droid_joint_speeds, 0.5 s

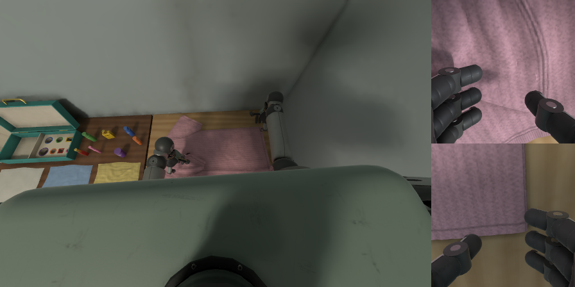R joints 18 3 8 72 7 -90 -14, 559 -320 74, -1 0 -100, 100 -2 -1, 41, tips 0 -30 145, 23 28 146, 0 29 147, -23 28 147. L joints -16 1 -4 107 -15 -97 -6, 341 200 62, -9 4 -100, -90 42 10, 40, tips 0 30 145, 23 -28 147, 0 -28 146, -23 -27 146. Torso joints 924. Base. Head -4 66. Camera 114 -4 847, 40 -3 -91, -7 -100 0

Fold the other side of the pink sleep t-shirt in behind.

[0.00, 0.01, -0.01, 0.10, -0.02, -0.10, 0.02, 0.68, 0.000, 0.000, 0.000, 0.000, 0.000, 0.000, 0.000, 0.000, 0.000, 0.000, 0.000, 0.000, -0.01, -0.03, 0.02, 0.10, 0.00, -0.10, -0.02, 0.68, 0.000, 0.000, 0.000, 0.000, 0.000, 0.000, 0.000, 0.000, 0.000, 0.000, 0.000, 0.000, -0.033, 0.000, 0.000, 0.000, 0.00, 0.00]
